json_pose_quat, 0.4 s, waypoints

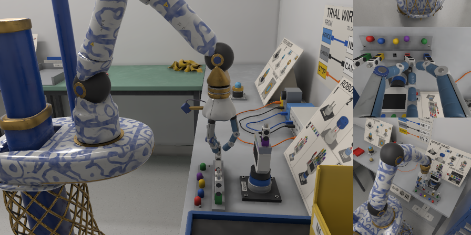R 438 -106 906, 1 0 -100, 55 83 1, 20, tips 0 -18 147, 16 9 147, -15 9 147. Base. Camera 378 -903 1311, -7 93 -37, 100 6 -4
{"arm": {"position": [0.438, -0.106, 0.906], "rotation": [0.005, 0.287, 0.958, 0.002], "gripper": 0.020, "thumb": [0.000, -0.018, 0.147], "index": [0.016, 0.009, 0.147], "middle": [-0.015, 0.009, 0.147]}, "base": [0.000, 0.000, 0.000]}

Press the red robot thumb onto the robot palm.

{"arm": {"position": [0.438, -0.107, 0.890], "thumb": [0.000, -0.017, 0.147], "index": [0.016, 0.009, 0.146], "middle": [-0.015, 0.009, 0.146]}}
